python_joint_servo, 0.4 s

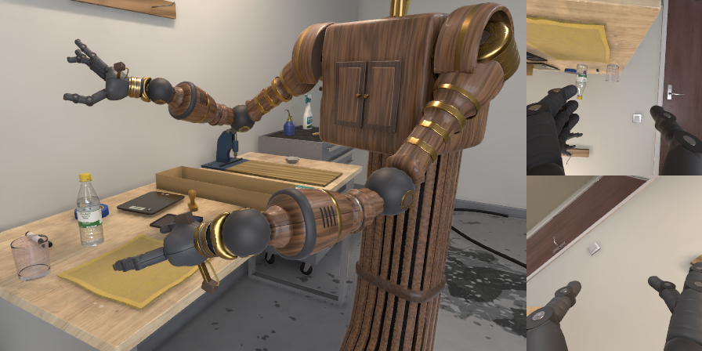R joints 13 53 103 -14 -30 95, 695 -559 481, 94 -30 15, -28 -46 84, 95, tips 0 -57 145, 23 101 131, 0 56 146, -23 100 132. L joints 35 -9 59 -123 68 14, 718 -51 174, 33 -87 -37, 93 36 0, 103, tips 0 61 145, 23 -59 147, 0 -59 147, -23 -59 147. Torso joints 910. Camera 967 584 499, -62 -74 -26, -77 64 1
right.servo_j([0.235, 0.930, 1.791, -0.249, -0.524, 1.661])
right.gripper.move(0.095)
right.move_thumb(0.000, -0.057, 0.145)
right.move_index(0.023, 0.101, 0.131)
right.move_middle(0.000, 0.056, 0.146)
right.move_ring(-0.023, 0.100, 0.132)
left.servo_j([0.609, -0.153, 1.022, -2.141, 1.183, 0.240])
left.gripper.move(0.103)
left.move_thumb(0.000, 0.061, 0.145)
left.move_index(0.023, -0.059, 0.147)
left.move_middle(0.000, -0.059, 0.147)
left.move_ring(-0.023, -0.059, 0.147)
torso.move(0.910)

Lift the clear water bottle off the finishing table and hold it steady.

right.servo_j([0.212, 0.836, 1.792, -0.035, -0.806, 1.866])
right.move_index(0.023, 0.103, 0.129)
right.move_ring(-0.023, 0.103, 0.128)
left.servo_j([0.609, -0.153, 1.023, -2.141, 1.184, 0.240])
left.move_thumb(0.000, 0.061, 0.144)
left.move_index(0.023, -0.060, 0.147)
left.move_middle(0.000, -0.060, 0.147)
left.move_ring(-0.023, -0.060, 0.147)
